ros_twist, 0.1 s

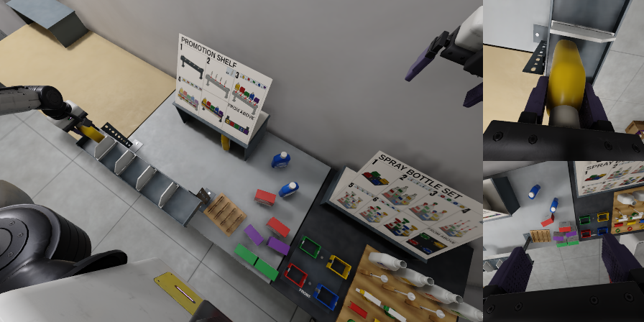R 629 -123 1519, 0 0 -100, 0 -100 0, 94. L 189 764 1132, 0 0 -100, -100 -1 0, 39. Base. Head 34 69. Camera 206 32 1799, 30 20 -93, 57 -82 0

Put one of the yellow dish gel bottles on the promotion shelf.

right_twist: {linear: {x: 0.000, y: 0.000, z: 0.000}, angular: {x: 0.00, y: 0.00, z: 0.00}}
right_gripper: {position: 0.094}
left_twist: {linear: {x: -0.001, y: 0.000, z: -0.026}, angular: {x: -0.04, y: -0.03, z: 0.00}}
left_gripper: {position: 0.030}
cmd_vel: {linear: {x: 0.000, y: 0.000}, angular: {z: 0.00}}
head: {pan: 0.00, tilt: 0.00}
